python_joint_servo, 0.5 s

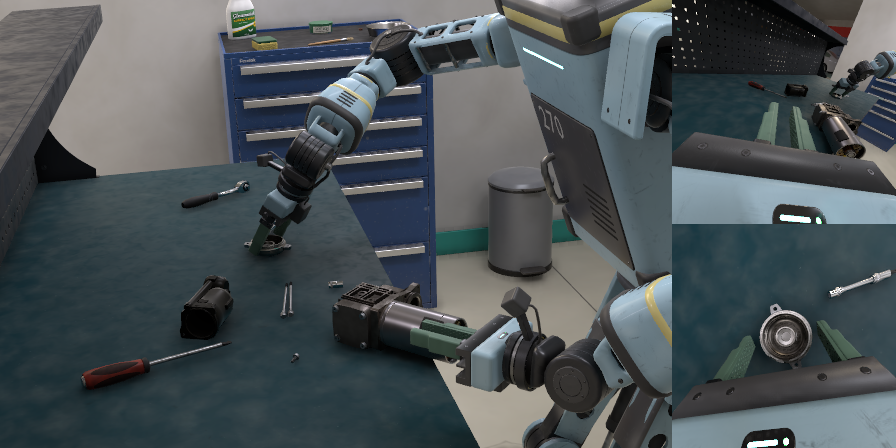R joints 94 54 -105 95 -136 64 95, 551 -389 28, 41 -30 -86, -57 -82 2, 88. L joints 24 84 -54 114 -130 -40 6, 403 311 143, 71 -70 0, -70 -71 -2, 18. Torso joints 468. Base. Camera 655 1385 697, -13 -93 -34, -99 15 -5
right.servo_j([1.635, 0.936, -1.827, 1.667, -2.379, 1.122, 1.658])
right.gripper.move(0.088)
left.servo_j([0.412, 1.468, -0.942, 1.996, -2.269, -0.701, 0.098])
left.gripper.move(0.018)
torso.move(0.468)
base.move(0.000, 0.000, 0.000)

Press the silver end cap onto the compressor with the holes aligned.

right.servo_j([1.613, 0.932, -1.828, 1.656, -2.405, 1.098, 1.670])
right.gripper.move(0.048)
